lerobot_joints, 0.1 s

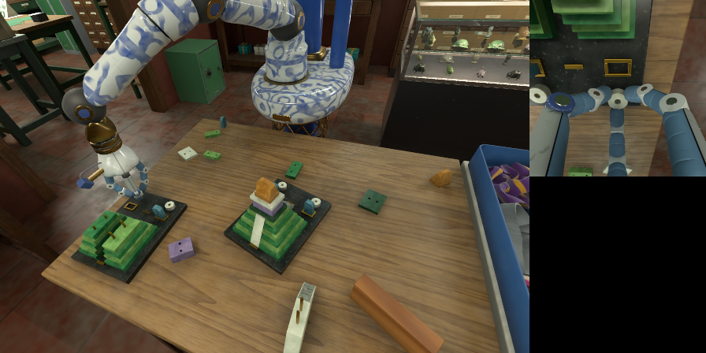R joints 10 66 -29 64 33 57 78, 607 -249 843, 2 1 -100, -50 -87 -2, 18, tips 0 -16 146, 14 9 146, -17 8 146. Torso joints 571. Base. Camera 896 278 1318, -65 -31 -69, -37 93 -7
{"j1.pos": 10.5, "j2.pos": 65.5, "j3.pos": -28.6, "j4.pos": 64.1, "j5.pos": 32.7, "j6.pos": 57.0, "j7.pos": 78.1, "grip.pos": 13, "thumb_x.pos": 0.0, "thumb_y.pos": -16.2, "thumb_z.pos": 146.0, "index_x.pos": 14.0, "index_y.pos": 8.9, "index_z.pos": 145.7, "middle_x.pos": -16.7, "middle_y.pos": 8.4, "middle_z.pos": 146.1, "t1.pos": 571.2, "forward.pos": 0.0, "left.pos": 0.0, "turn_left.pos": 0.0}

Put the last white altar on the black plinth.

{"j1.pos": 10.6, "j2.pos": 66.1, "j3.pos": -28.4, "j4.pos": 64.0, "j5.pos": 32.8, "j6.pos": 56.5, "j7.pos": 77.9, "grip.pos": 3, "thumb_x.pos": 0.0, "thumb_y.pos": -7.8, "thumb_z.pos": 141.8, "index_x.pos": 5.3, "index_y.pos": 3.2, "index_z.pos": 140.9, "middle_x.pos": -7.2, "middle_y.pos": 2.2, "middle_z.pos": 141.6, "t1.pos": 571.3, "forward.pos": -0.2, "left.pos": -0.1, "turn_left.pos": 0.0}
